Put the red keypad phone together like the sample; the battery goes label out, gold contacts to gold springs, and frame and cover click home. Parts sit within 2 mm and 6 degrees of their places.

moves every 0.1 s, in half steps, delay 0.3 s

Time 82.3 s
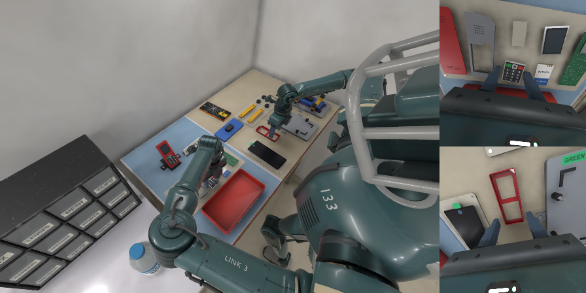C551 R563675408500600500566500575056e637606414 L492680348500600499574500567050e477607276

R500482500
L500500500500500500497
hold
L499500499500500500497
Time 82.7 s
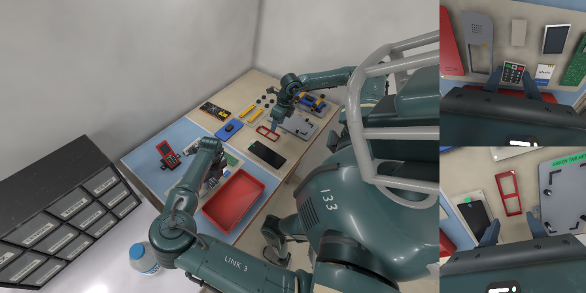C551 R564665408500600500566500575056e639605413 L492680348500600500575500567044e477608276

R500500497499502499506 L499496499
R493496487489510495500 L500482500501498499500
R485492475477520489500 L503462503503498497500
R478488462466528484500 L510442504508494489500
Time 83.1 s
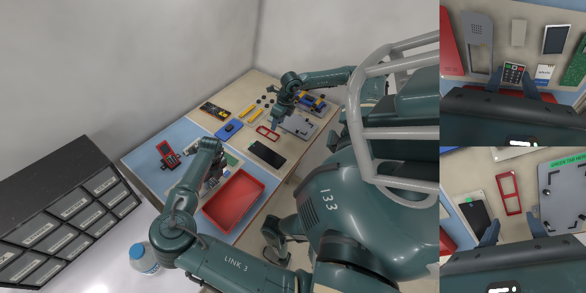C551 R564664408500600500566500575056e639605413 L492680348500600500575500567041e477608276

R474484452460534481500 L520430505515490481500
R471480450459538480500 L526436508519486474500
R469480448457538478500 L530448509522484471500
R469480451456538480500 L533458509523482467500
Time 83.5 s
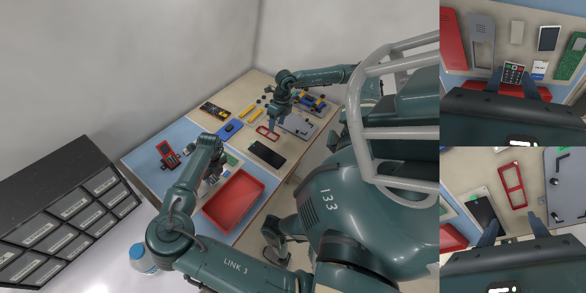C551 R561663403506599485575505565062e633605416 L493673349504600503573496568040e476605274

R468480450456538480500 L537454511528480463500
R468478450456538480500 L543450513533476457500
R467476451456538480500 L546446513536474454500
R465476453456538480500 L544444512537474453500
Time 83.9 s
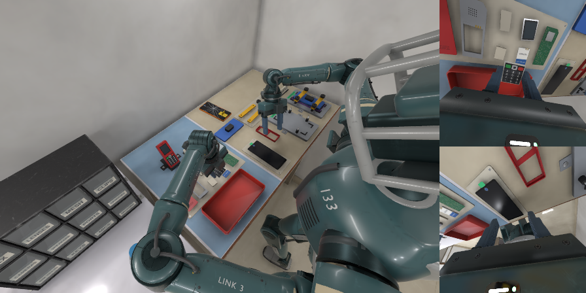C551 R555658392512588454591509540062e623606420 L499661350522596519562471573040e473605265

R464474454456538480500 L543440513537474453500
R464474454456538480500 L543438513537474453500e503546445
R462474455457540481500e500500500 L541438512537476453500e508546452
R464476457457540481500 L538440512536476454500
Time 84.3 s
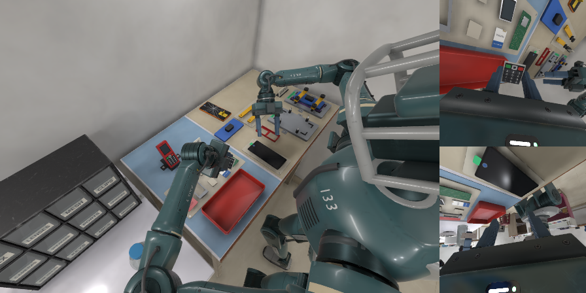C551 R548653382507567426599502511062e619608421 L508650353544576547534437570040e471614252

R462474458456538480500 L534442511535476455500
R461476460456538480500 L530450509529478461500
R460474461456538480500 L524462507525482466500
R461476463457538481500 L523476505523484470500
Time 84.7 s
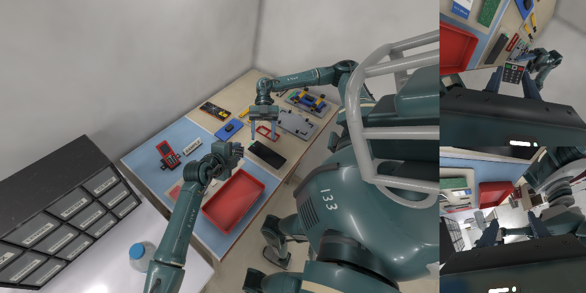C551 R540648373491541409598486485062e618609421 L516637355554543572497415553040e472623242

R463476464459538480500 L520492505522486471500
R468482472466530484500 L516520504518488478500
R478488482477522489500 L511544503512492484500
R489494492489512495500 L507548501
